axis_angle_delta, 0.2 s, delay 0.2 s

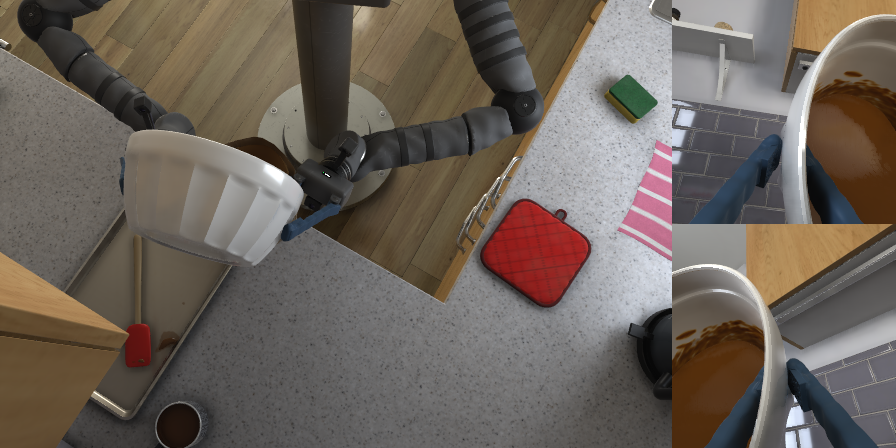R 606 -244 1213, 67 7 73, 11 -99 0, 5. L 651 9 1209, 75 -38 54, -44 -90 -2, 6. Camera 883 115 2120, -26 -2 -97, -10 100 0

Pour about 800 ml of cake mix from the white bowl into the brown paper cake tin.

right position: -2.3 0.7 1.8; rotation: -0.13 -0.99 0.06 10.6; gripper: 0.0
left position: -2.4 0.1 2.0; rotation: -0.28 -0.96 -0.10 9.6; gripper: 0.0
